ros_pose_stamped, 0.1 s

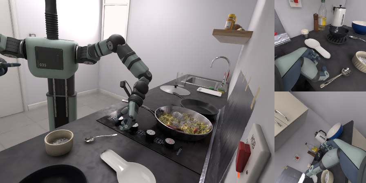R 504 -24 246, 43 89 17, 90 -40 -19, 81, tips 13 -10 103, 18 89 104, 3 90 105, -11 90 102. L 584 371 68, 11 -73 -68, -95 -28 14, 14, tips 14 -21 91, 14 -58 91, 5 -37 63, -9 -34 55. Camera 1086 306 387, -92 24 -32, 21 97 12
right_pose: {position: {x: 0.5040, y: -0.0235, z: 0.2460}, orientation: {x: -0.575, y: -0.290, z: -0.606, w: 0.467}}
right_gripper: {position: 0.0806}
right_thumb: {thumb_x: 0.0125, thumb_y: -0.0103, thumb_z: 0.1033}
right_index: {index_x: 0.0178, index_y: 0.0890, index_z: 0.1043}
right_middle: {middle_x: 0.0033, middle_y: 0.0896, middle_z: 0.1053}
right_ring: {ring_x: -0.0106, ring_y: 0.0899, ring_z: 0.1022}
left_pose: {position: {x: 0.5844, y: 0.3709, z: 0.0685}, orientation: {x: 0.750, y: -0.526, z: 0.278, w: 0.290}}
left_gripper: {position: 0.0137}
left_thumb: {thumb_x: 0.0144, thumb_y: -0.0211, thumb_z: 0.0906}
left_index: {index_x: 0.0143, index_y: -0.0578, index_z: 0.0913}
left_middle: {middle_x: 0.0053, middle_y: -0.0369, middle_z: 0.0626}
left_ring: {ring_x: -0.0087, ring_y: -0.0342, ring_z: 0.0552}

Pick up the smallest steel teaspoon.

right_pose: {position: {x: 0.5040, y: -0.0244, z: 0.2460}, orientation: {x: -0.574, y: -0.289, z: -0.607, w: 0.467}}
left_pose: {position: {x: 0.5716, y: 0.3533, z: 0.0485}, orientation: {x: 0.767, y: -0.534, z: 0.242, w: 0.262}}
left_gripper: {position: 0.0134}
left_thumb: {thumb_x: 0.0146, thumb_y: -0.0207, thumb_z: 0.0905}
left_index: {index_x: 0.0141, index_y: -0.0573, index_z: 0.0914}
left_middle: {middle_x: 0.0053, middle_y: -0.0370, middle_z: 0.0626}
left_ring: {ring_x: -0.0087, ring_y: -0.0342, ring_z: 0.0560}
